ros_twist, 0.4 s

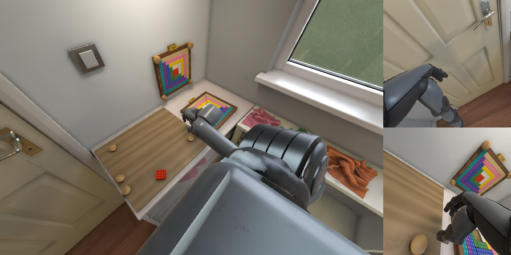R 417 -426 70, 15 -6 -99, 93 -32 16, 51, tips 17 13 124, 27 80 125, 6 80 125, -13 40 66. L 495 472 236, 0 0 -100, -100 0 0, 96, tips 17 13 122, 29 -106 123, 6 -107 125, -18 -107 121. Base. Head -50 51. Camera 99 -58 639, 40 -49 -78, -77 -64 0

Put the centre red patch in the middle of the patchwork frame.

right_twist: {linear: {x: -0.053, y: 0.234, z: 0.003}, angular: {x: 0.06, y: 0.13, z: -0.38}}
right_gripper: {position: 0.051}
right_thumb: {thumb_x: 0.000, thumb_y: 0.000, thumb_z: 0.000}
right_index: {index_x: 0.000, index_y: 0.000, index_z: 0.000}
right_middle: {middle_x: 0.000, middle_y: 0.000, middle_z: 0.000}
right_ring: {ring_x: 0.000, ring_y: 0.000, ring_z: 0.000}
left_twist: {linear: {x: 0.000, y: 0.000, z: 0.000}, angular: {x: 0.00, y: 0.00, z: 0.00}}
left_gripper: {position: 0.096}
left_thumb: {thumb_x: 0.000, thumb_y: 0.000, thumb_z: 0.000}
left_index: {index_x: 0.000, index_y: 0.000, index_z: 0.000}
left_middle: {middle_x: 0.000, middle_y: 0.000, middle_z: 0.000}
left_ring: {ring_x: 0.000, ring_y: 0.000, ring_z: 0.000}
cmd_vel: {linear: {x: 0.000, y: 0.000}, angular: {z: 0.000}}
head: {pan: 0.00, tilt: 0.00}
